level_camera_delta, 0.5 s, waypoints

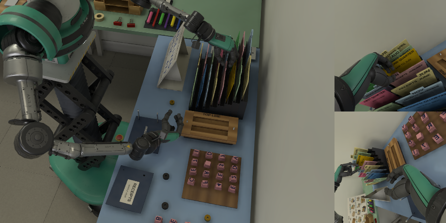R 26 1034 784, 15 -1 99, 76 64 -11, 19, tips 15 29 124, 24 64 126, 6 64 125, -10 41 66, -21 39 60. L 240 980 1007, 22 97 -4, -95 23 19, 12, tips 15 -33 124, 24 -60 125, 6 -60 125, -10 -40 66, -22 -39 60. Base. Camera 1184, 0 79 61, 100 0 0

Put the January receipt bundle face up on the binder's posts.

R500500500500500500501t500500500i500499500m500500500r500499500l499500500 L495517501500500500488t500491500i500509500m500510500r500500499l501500500 B500500499
